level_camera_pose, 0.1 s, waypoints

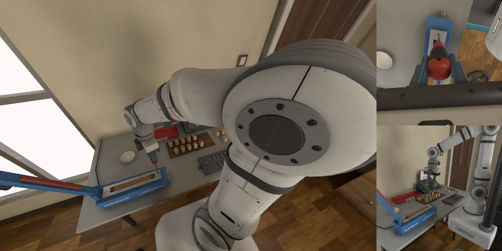R -156 462 317, -1 100 1, 57 1 -82, 31. Base. Camera 724, 0 67 74, 100 0 0
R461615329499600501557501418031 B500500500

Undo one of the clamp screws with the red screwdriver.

R461617329499600500531501405000 B501500500
